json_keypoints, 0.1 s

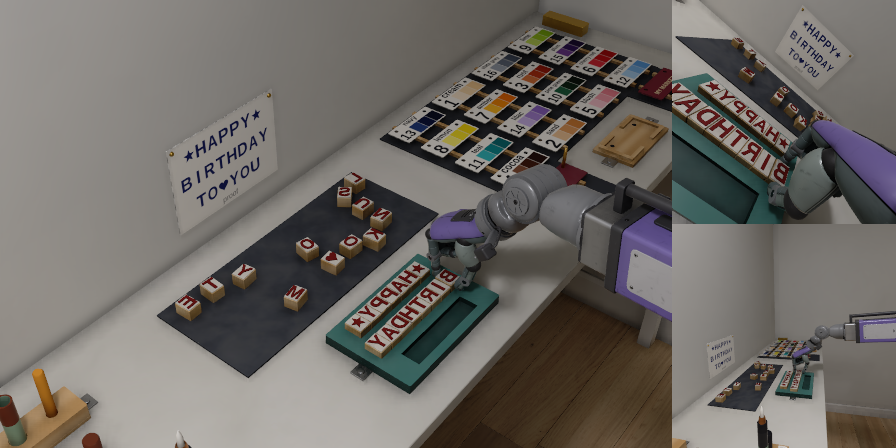R 663 13 833, 0 1 -100, 99 14 0, 8, tips 15 26 122, 15 67 123, 7 32 71, -8 28 65, -17 31 56. Base. Camera 38 776 1743, 58 -51 -64, -67 -74 -2
{"arm": {"points": [663.1, 12.0, 952.7, 649.6, 10.8, 832.7, 677.4, 14.5, 832.8], "thumb": [15.2, 26.1, 121.6], "index": [15.5, 66.5, 122.8], "middle": [7.0, 31.9, 70.6], "ring": [-8.0, 28.2, 64.9], "little": [-16.8, 30.9, 56.3]}, "base": [0.0, 0.0, 0.000]}

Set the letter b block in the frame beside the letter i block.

{"arm": {"points": [662.9, 12.2, 950.5, 649.0, 10.9, 830.5, 677.4, 14.8, 830.6], "thumb": [15.3, 25.3, 121.6], "index": [15.2, 67.4, 122.8], "middle": [6.9, 31.8, 70.3], "ring": [-8.5, 28.2, 65.4], "little": [-16.3, 30.9, 56.8]}}
